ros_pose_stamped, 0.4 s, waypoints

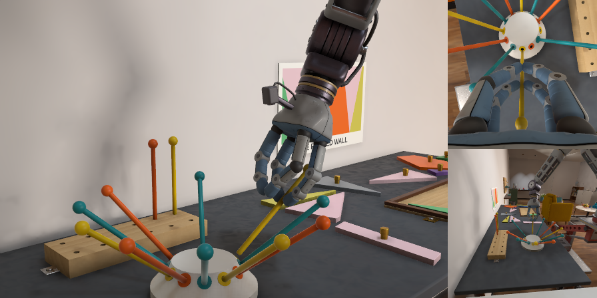R 210 -528 128, 45 -7 -89, -16 -99 -1, 0, tips 18 -6 146, 18 7 146, -18 9 147, -18 -11 147. Base. Camera 758 -49 326, -67 -72 -18, -74 68 0
pose: {position: {x: 0.2095, y: -0.5280, z: 0.1277}, orientation: {x: 0.969, y: -0.077, z: 0.236, w: 0.016}}
gripper: {position: 0.0000}
thumb: {thumb_x: 0.0184, thumb_y: -0.0063, thumb_z: 0.1460}
index: {index_x: 0.0184, index_y: 0.0068, index_z: 0.1459}
middle: {middle_x: -0.0184, middle_y: 0.0086, middle_z: 0.1471}
ring: {ring_x: -0.0184, ring_y: -0.0113, ring_z: 0.1471}
base: {forward: 0.0000, left: 0.0000, turn_left: 0.000}

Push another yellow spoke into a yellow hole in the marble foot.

pose: {position: {x: 0.2132, y: -0.5293, z: 0.1247}, orientation: {x: 0.969, y: -0.077, z: 0.236, w: 0.017}}
gripper: {position: 0.0002}
thumb: {thumb_x: 0.0184, thumb_y: -0.0041, thumb_z: 0.1452}
index: {index_x: 0.0184, index_y: 0.0032, index_z: 0.1442}
middle: {middle_x: -0.0184, middle_y: 0.0018, middle_z: 0.1446}
ring: {ring_x: -0.0184, ring_y: -0.0044, ring_z: 0.1448}
